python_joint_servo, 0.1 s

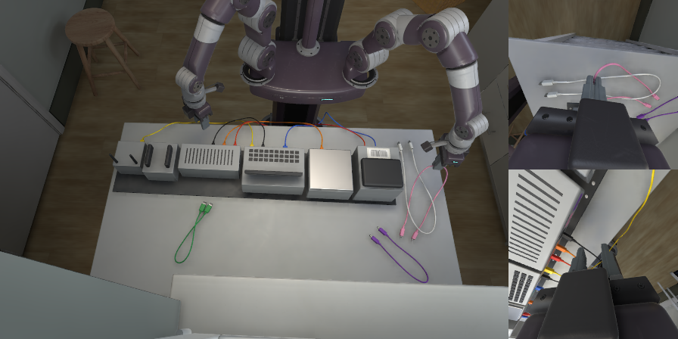R joints 40 -2 22 118 0 41 6, 283 -372 117, 1 0 -100, -72 -70 0, 30. L joints 35 21 19 95 0 40 51, 405 429 82, 7 5 -100, 100 -7 7, 3. Torso joints 623. Base. Camera 914 -140 1139, -41 -4 -91, -5 100 -2
right.servo_j([0.694, -0.033, 0.389, 2.067, 0.005, 0.711, 0.104])
right.gripper.move(0.030)
left.servo_j([0.612, 0.367, 0.330, 1.665, 0.006, 0.693, 0.886])
left.gripper.move(0.003)
torso.move(0.623)
base.move(0.000, 0.000, 0.000)

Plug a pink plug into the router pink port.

right.servo_j([0.695, -0.033, 0.389, 2.067, 0.006, 0.711, 0.102])
left.servo_j([0.592, 0.281, 0.303, 1.688, 0.005, 0.706, 0.900])
left.gripper.move(0.000)
